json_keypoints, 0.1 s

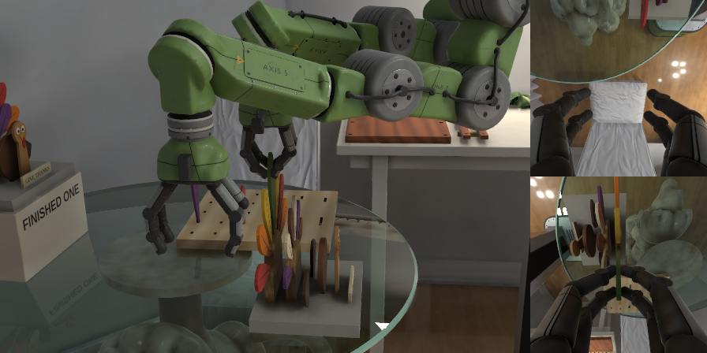R 447 187 265, 0 -24 -97, 100 -1 0, 0, tips 18 -8 146, 18 8 146, -18 9 147, -18 -8 147. L 503 502 259, 0 0 -100, -100 0 0, 79, tips 18 48 147, 18 -47 147, -18 -47 147, -18 47 147. Base. Camera 267 1365 651, 15 -93 -32, -99 -15 -3
{"right": {"points": [447.3, 214.9, 381.5, 437.0, 186.7, 264.9, 457.4, 186.6, 264.9], "thumb": [18.4, -8.1, 146.3], "index": [18.4, 8.3, 146.2], "middle": [-18.4, 8.5, 146.5], "ring": [-18.4, -7.8, 146.7]}, "left": {"points": [502.0, 502.8, 379.3, 453.1, 502.4, 259.0, 552.0, 502.1, 259.5], "thumb": [18.5, 47.7, 147.0], "index": [18.4, -47.2, 146.6], "middle": [-18.4, -47.4, 146.9], "ring": [-18.4, 47.4, 146.9]}, "base": [0.0, 0.0, 0.000]}

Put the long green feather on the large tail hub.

{"right": {"points": [447.8, 214.3, 375.4, 437.7, 186.2, 258.7, 457.7, 186.0, 258.8], "thumb": [18.4, 4.4, 140.1], "index": [18.4, -11.0, 136.7], "middle": [-18.4, -11.9, 136.1], "ring": [-18.4, 13.1, 135.7]}, "left": {"points": [501.9, 502.5, 379.4, 452.6, 502.2, 259.1, 552.4, 501.9, 259.6], "thumb": [18.4, 47.2, 147.0], "index": [18.4, -48.1, 146.5], "middle": [-18.4, -47.7, 146.9], "ring": [-18.4, 47.1, 146.7]}}
